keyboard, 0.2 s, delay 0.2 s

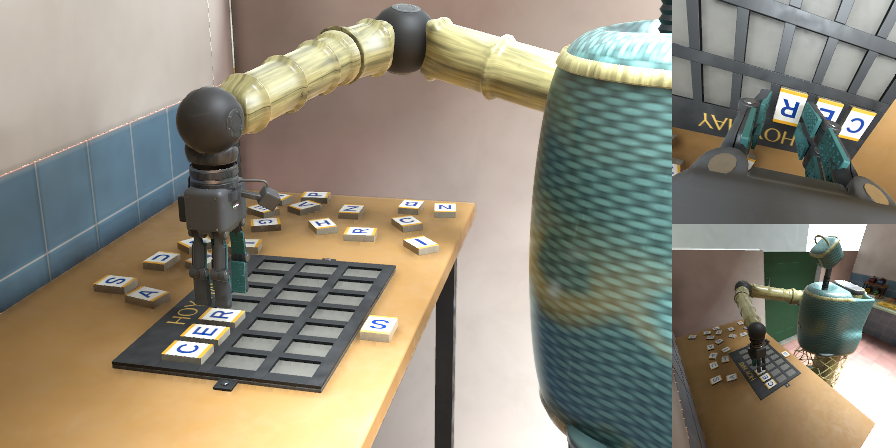R -169 456 1130, 0 100 1, -31 0 -95, 43. Base. Camera 508, -1 31 95, 100 3 0

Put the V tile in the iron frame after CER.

> d9 r3 w49 e12 z11
